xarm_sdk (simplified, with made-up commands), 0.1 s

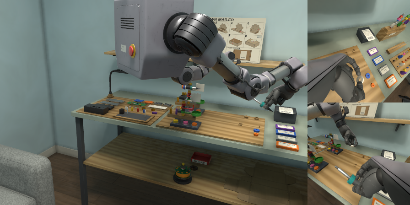R 615 -40 985, -44 27 -85, 65 75 -10, 12, tips 15 32 125, 22 60 125, 5 57 125, -12 43 56, -28 40 51. L 666 174 982, -17 -78 -60, -74 -30 60, 7, tips 16 -30 108, 22 -60 109, 5 -44 67, -12 -41 59, -27 -38 54. Base. Camera -426 -877 1377, 43 85 -30, 89 -45 2
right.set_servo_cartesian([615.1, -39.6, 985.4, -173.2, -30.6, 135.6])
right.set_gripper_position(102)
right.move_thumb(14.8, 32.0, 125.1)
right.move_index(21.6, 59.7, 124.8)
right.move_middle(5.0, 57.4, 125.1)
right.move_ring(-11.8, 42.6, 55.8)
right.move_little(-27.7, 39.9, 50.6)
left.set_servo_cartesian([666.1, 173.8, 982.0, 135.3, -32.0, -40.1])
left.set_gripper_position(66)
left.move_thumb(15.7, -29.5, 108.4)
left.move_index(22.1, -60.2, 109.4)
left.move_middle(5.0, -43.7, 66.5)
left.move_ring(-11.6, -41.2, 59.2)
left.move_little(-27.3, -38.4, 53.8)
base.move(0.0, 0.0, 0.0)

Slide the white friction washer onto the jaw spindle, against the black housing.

right.set_servo_cartesian([615.2, -39.3, 985.5, -173.3, -30.6, 135.6])
right.set_gripper_position(0)
right.move_thumb(18.4, 54.9, 117.0)
right.move_index(20.6, 47.1, 120.2)
right.move_middle(5.0, 49.1, 121.6)
right.move_ring(-11.6, 42.2, 56.2)
right.move_little(-27.4, 39.6, 50.8)
left.set_servo_cartesian([666.2, 173.9, 981.9, 135.3, -32.0, -40.2])
left.set_gripper_position(0)
left.move_thumb(16.4, -33.2, 107.1)
left.move_index(22.2, -58.0, 108.3)
left.move_middle(5.0, -43.7, 67.1)
left.move_ring(-11.4, -41.3, 59.1)
left.move_little(-27.1, -38.5, 53.8)
base.move(-7.3, 5.7, 0.3)
